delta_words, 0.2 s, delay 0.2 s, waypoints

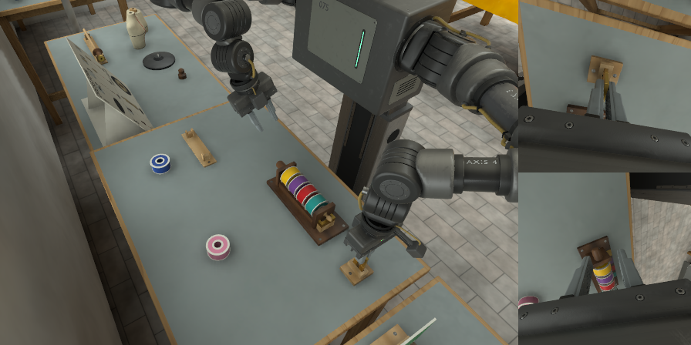R 18 615 730, 38 93 3, 80 -34 50, 38. L 230 719 390, -1 100 -1, -85 -1 -53, 6. Camera 795, 0 75 67, 100 0 0

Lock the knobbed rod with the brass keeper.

R right 0 tipaway 0 L up 7 near 1 close 5
